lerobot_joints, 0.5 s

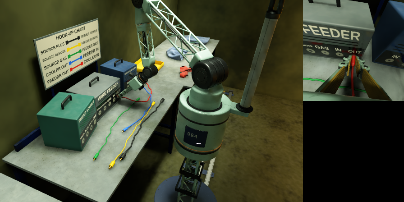R joints 118 61 137 -23 -59 -10, -202 -661 81, 1 -68 -73, -100 -1 0, 16. Torso joints 333. Base. Camera 1152 140 1006, -79 -32 -53, -40 92 4
{"j1.pos": 118.5, "j2.pos": 60.6, "j3.pos": 136.8, "j4.pos": -22.8, "j5.pos": -58.5, "j6.pos": -9.6, "grip.pos": 9, "t1.pos": 332.9, "forward.pos": 0.0, "left.pos": 0.0, "turn_left.pos": 0.0}

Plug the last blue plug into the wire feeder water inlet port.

{"j1.pos": 118.6, "j2.pos": 60.3, "j3.pos": 137.1, "j4.pos": -22.8, "j5.pos": -58.6, "j6.pos": -9.7, "grip.pos": 21, "t1.pos": 332.9, "forward.pos": 0.0, "left.pos": -0.1, "turn_left.pos": 0.0}
